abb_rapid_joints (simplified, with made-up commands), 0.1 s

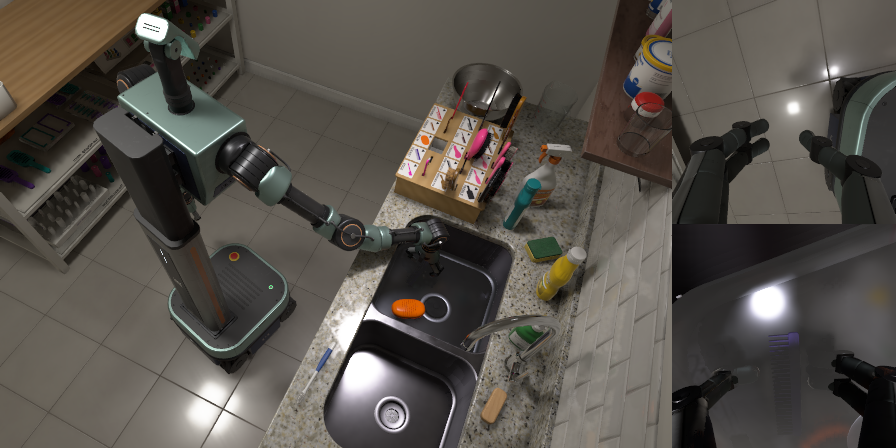R joints 21 45 42 43 -76 57, 421 -646 703, 0 0 -100, 0 -100 0, 45, tips 0 -32 129, 12 30 131, -12 30 130. L joints -13 8 33 0 -16 90, 132 352 386, 8 13 -99, -2 -99 -14, 32, tips 0 25 145, 12 -24 147, -12 -23 146. Torso joints 687. Base. Camera -427 -884 2193, 44 33 -84, 64 -77 4
T_ROB_R: MoveAbsJ [21.0,45.3,42.2,43.4,-75.8,57.1], v10, fine, tool0;
T_ROB_R: g_MoveTo 44.6;
T_ROB_R: Set_thumb [0.0,-31.5,129.2];
T_ROB_R: Set_index [11.5,30.2,130.8];
T_ROB_R: Set_middle [-11.5,30.1,130.1];
T_ROB_L: MoveAbsJ [-12.6,8.0,33.2,0.3,-16.3,90.1], v10, fine, tool0;
T_ROB_L: g_MoveTo 32.2;
T_ROB_L: Set_thumb [0.0,25.4,145.3];
T_ROB_L: Set_index [11.5,-24.4,146.7];
T_ROB_L: Set_middle [-11.5,-23.3,146.4];
Set_torso [687.5];
Set_base [0.0,0.0,0.0];

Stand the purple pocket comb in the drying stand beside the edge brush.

T_ROB_R: MoveAbsJ [21.0,45.3,42.3,43.3,-75.8,57.2], v10, fine, tool0;
T_ROB_R: g_MoveTo 44.8;
T_ROB_R: Set_thumb [0.0,-31.6,129.1];
T_ROB_R: Set_index [11.5,30.3,130.9];
T_ROB_R: Set_middle [-11.5,30.4,130.2];
T_ROB_L: MoveAbsJ [-12.6,8.0,33.2,0.4,-16.3,89.9], v10, fine, tool0;
T_ROB_L: g_MoveTo 32.4;
T_ROB_L: Set_thumb [0.0,25.5,145.3];
T_ROB_L: Set_index [11.5,-23.9,146.7];
T_ROB_L: Set_middle [-11.5,-24.0,146.1];
Set_base [0.1,-0.2,0.0];
